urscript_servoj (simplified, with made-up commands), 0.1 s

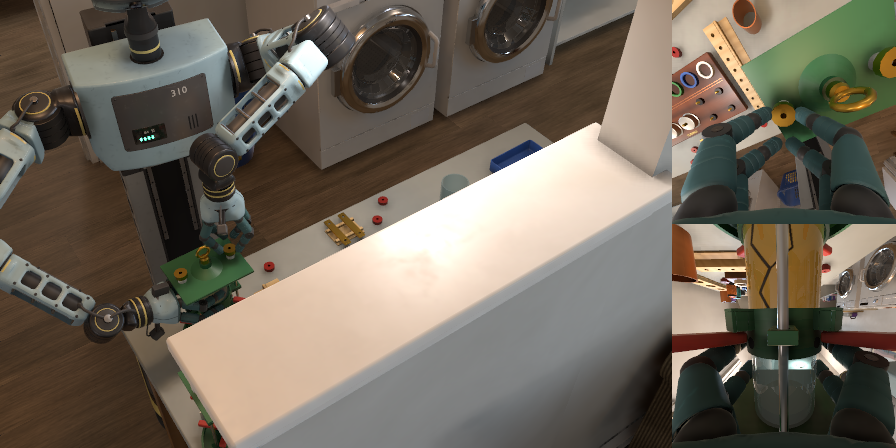R joints 80 49 -116 95 2 48 -33, 415 -36 155, -15 97 -21, -99 -15 0, 68, tips 19 -42 131, 19 43 131, -19 38 131, -19 -38 131. L joints 130 17 -121 110 -57 65 -34, 388 27 244, 0 0 -100, -32 -95 0, 20, tips 19 18 131, 19 -19 131, -19 -9 128, -19 9 129. Torso joints 711. Base. Camera 1429 -202 1343, -64 29 -71, 42 91 -2
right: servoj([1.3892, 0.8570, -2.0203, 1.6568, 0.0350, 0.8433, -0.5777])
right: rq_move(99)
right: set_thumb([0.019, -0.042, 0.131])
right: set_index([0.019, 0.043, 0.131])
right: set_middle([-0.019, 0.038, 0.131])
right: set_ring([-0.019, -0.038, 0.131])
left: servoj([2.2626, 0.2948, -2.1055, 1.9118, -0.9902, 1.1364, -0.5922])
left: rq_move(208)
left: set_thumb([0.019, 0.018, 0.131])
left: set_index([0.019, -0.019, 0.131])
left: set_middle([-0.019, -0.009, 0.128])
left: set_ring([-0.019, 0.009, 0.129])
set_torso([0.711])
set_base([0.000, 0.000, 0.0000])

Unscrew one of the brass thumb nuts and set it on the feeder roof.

right: servoj([1.3870, 0.8576, -2.0187, 1.6567, 0.0370, 0.8445, -0.5798])
right: rq_move(132)
right: set_thumb([0.018, -0.008, 0.123])
right: set_index([0.021, -0.007, 0.114])
right: set_middle([-0.017, -0.009, 0.113])
right: set_ring([-0.017, 0.008, 0.115])
left: servoj([2.2620, 0.2950, -2.1046, 1.9112, -0.9907, 1.1366, -0.5946])
left: rq_move(242)
left: set_thumb([0.019, 0.016, 0.131])
left: set_index([0.019, -0.014, 0.130])
left: set_middle([-0.019, -0.012, 0.129])
left: set_ring([-0.019, 0.012, 0.129])
set_base([0.000, 0.000, -0.0001])
